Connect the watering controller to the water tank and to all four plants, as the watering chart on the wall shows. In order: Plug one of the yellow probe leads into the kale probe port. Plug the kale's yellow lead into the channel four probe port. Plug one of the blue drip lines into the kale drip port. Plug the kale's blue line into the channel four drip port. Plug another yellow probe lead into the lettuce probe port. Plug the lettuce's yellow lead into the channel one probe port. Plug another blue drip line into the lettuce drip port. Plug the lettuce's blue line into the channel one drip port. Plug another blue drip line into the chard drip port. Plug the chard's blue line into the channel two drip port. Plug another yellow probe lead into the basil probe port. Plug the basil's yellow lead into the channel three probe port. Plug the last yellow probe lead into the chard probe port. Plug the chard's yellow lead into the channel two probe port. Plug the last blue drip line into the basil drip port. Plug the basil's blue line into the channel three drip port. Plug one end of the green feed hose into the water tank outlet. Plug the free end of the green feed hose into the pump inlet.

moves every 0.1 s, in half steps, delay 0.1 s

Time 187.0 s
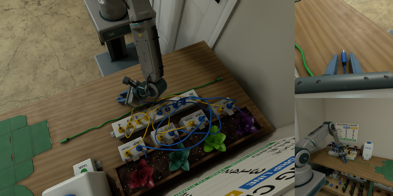C565 R466675331431571513518500598028e487571381

hold
hold
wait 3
R504484500
R511460499498502496500
R518432495488508486500
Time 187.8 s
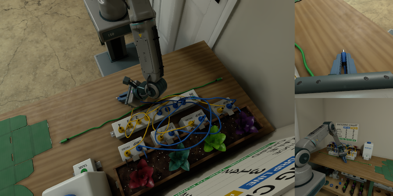C565 R467674331431571513518500598011e486569382

R522416495479516472500
R523408493473520464500
R523408493472522463500
R528410493472522463500
R529412492471522461500
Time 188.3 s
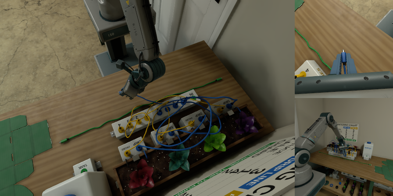C565 R473652330452588505534513593011e475548395

R538414490471522461500
R546420488471522461500
R556428483471522461500
R563434479471522461500
R571442477471522461500
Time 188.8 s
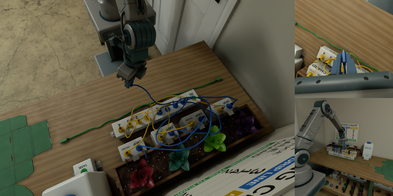C565 R484632326484598486557520579011e467535409

R578450476471522461500
R582458476471522461500
R586464474471520461500
R589476473471520461500
R589494473472522463500
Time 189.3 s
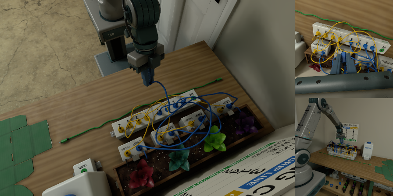C565 R505620320512592462578515561011e467531416

R581526474472522463500
R568556479472522463500
R543584487475518468500
R524604494481512476500
R508620498489506488500
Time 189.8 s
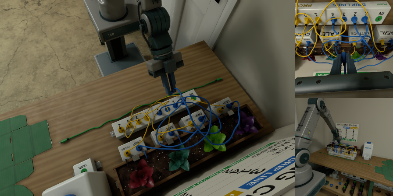C565 R522632315529574439590501544011e476536411

R499624498
R498600501
R499566503
R499532503
hold
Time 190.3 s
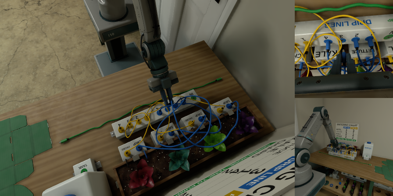C565 R522656315530571436591499542011e483545401

hold
hold
hold
hold
R499504498
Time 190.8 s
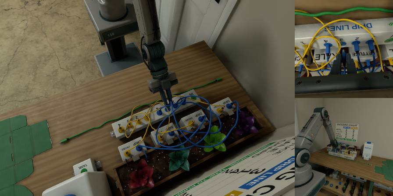C565 R522656315530571436591500542011e483546401

R499510498
R499512498
R499512498
R497512499
R497512499
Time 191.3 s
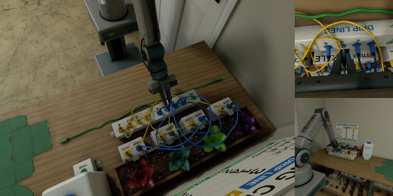C565 R522659314530571436591500542011e484547399

R498512501
R500512500
R500512500
R500512500
R500514500
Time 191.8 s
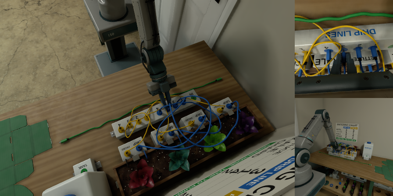C565 R522661314530570436591500542011e484549398

R500518500
R500520500
R500524500
R500526500
R501502497500500500500
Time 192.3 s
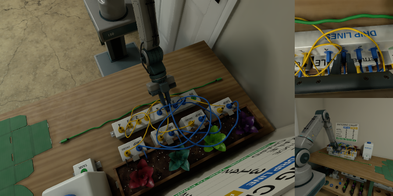C565 R522663314531570435591500542011e485550397

R500494500503500501500
hold
hold
hold
hold
R500498500500500500500
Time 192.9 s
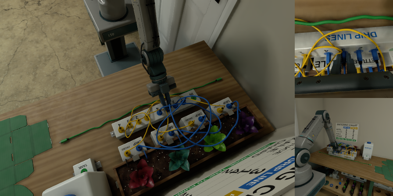C565 R522663314530571436591500542011e485550397

hold
hold
hold
R500500500500500500500
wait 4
R500500500500500500514
hold
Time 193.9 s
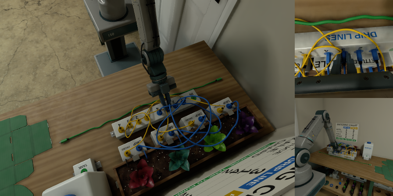C565 R522663314530571437591500542016e485550397

hold
hold
R496490509498500501503
R488470524
R481438539
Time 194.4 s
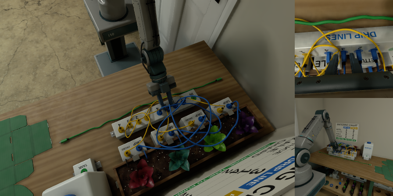C565 R521661316530571436591500542028e484547400

R477406548
R480384544501498502500
R484372535504494507500
R486370521508488516500
R485368510513478529500
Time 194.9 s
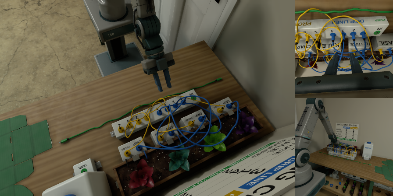C565 R516632326529574439589504546028e472530420

R466380495515472539500
R433404478515468544500
R405444463518468545500
R389488453518468545500
R384524449517468543500
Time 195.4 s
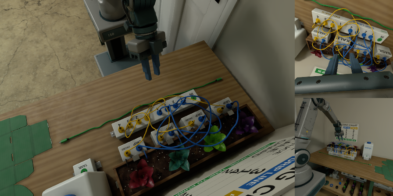C565 R498613320512589456567525570028e461528421

R383540450517468543500
R383544450517470543500
R385546451515470544500
R385546451515468544500
R385544451515468544500
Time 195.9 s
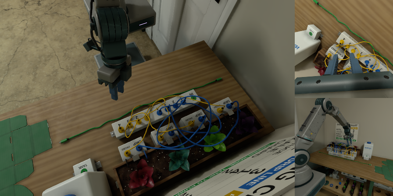C565 R468624307487595471533532589028e458537404

R384544449515470544500
R387546450515470544500
R390548451515468544500
R392554451515468544500
R398564453515468544500
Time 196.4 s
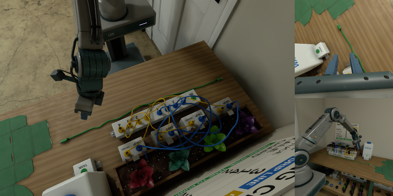C565 R439636295459589477495523597028e456550388

R409580459515468544500
R426594464513468543500
R445608472513468543500
R462604479512474537500
R480584488506484521500
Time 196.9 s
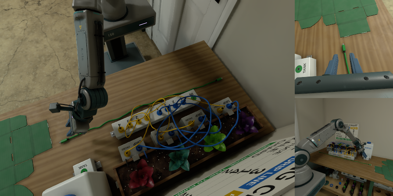C565 R421660287436573475465501594028e460570375

R491552496
R498522501
R502506499
hold
hold
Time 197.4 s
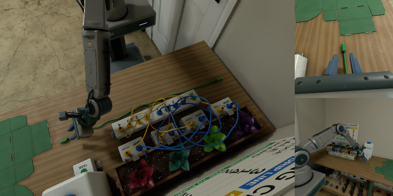C565 R419667286434571473462500593028e462574372

R489504496
R478508491500498500500
R468512485
R465512484500496500500
R466518486
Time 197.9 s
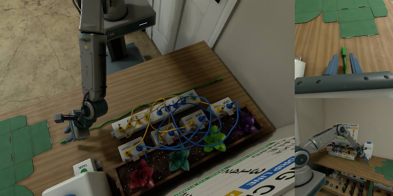C565 R414669283435571473461500592028e458577371

R471524488
R482526491
R493524495
R499518498
R500514500
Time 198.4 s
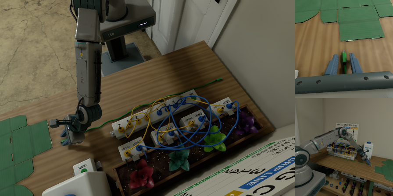C565 R410675281435571472460500592028e456582368

hold
hold
hold
R500502500500498500472
hold
R501502502500500500500
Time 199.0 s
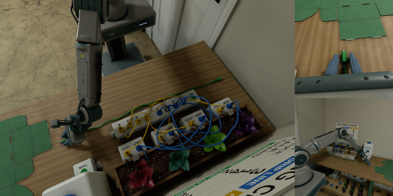C565 R410676281435571471459500591012e456583368

hold
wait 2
R503480496
R505460493499502498500
R509438491493512486500
R509434491487524471500
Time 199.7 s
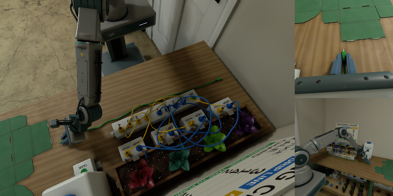C565 R411671281436571472461501592012e455579370

R508432489484530463500
R507434492483532462500
R509436491483532462500
R509436491483532462500
R510438488481532463500
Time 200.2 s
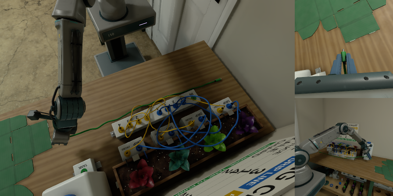C565 R413653278454585475491523597012e445570374

R512436487480532461500
R515436486482532460500
R518440482482532460500
R522444478483532462500
R524446477481532463500
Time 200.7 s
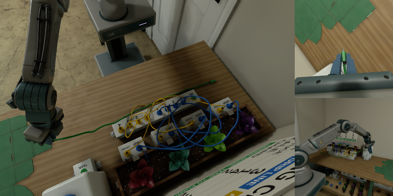C565 R417638274476592470529536589011e437566377

R527448473481532463500
R529450469483532462500
R534456465482530460500
R539462462480530461500
R540464460481532463500
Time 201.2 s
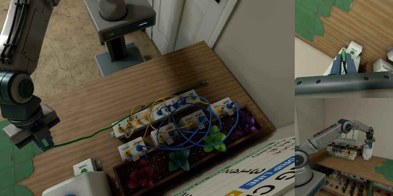C565 R425625266498591458564533570012e434567378

R543470456481532463500
R545486452480532461500
R544502453480532461500
R538526460483532462500
R529548469483530462500
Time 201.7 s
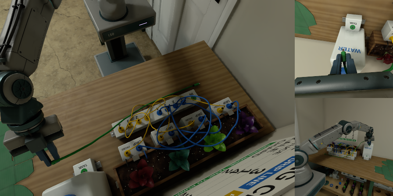C565 R436621255513581442589517543012e435570376

R518572482484526468500
R509590491487520475500
R507612496494512488500
R502620499
R500598500
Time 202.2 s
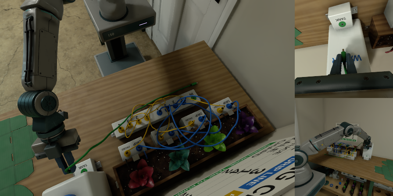C565 R439644251517571432597500525011e431576374

R498564501
R499530503
R501512502
hold
hold
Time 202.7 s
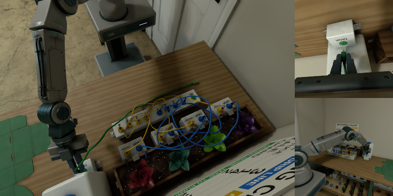C565 R439656251517571432597500525011e429581372

hold
hold
R500504500
R501508502
R503512501
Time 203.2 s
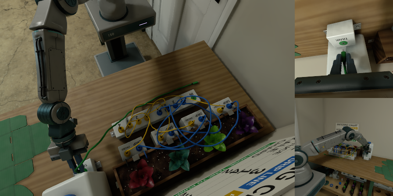C565 R439656251517571432597500525011e429581372

R501512502
R502512499
R500512500
R500512500
R501512502
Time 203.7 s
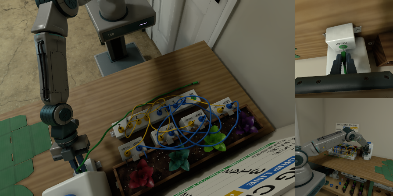C565 R440659251517571432597500525011e429583371

R501512502
R500510500
R500514500
R500518500502500499500
R499522503
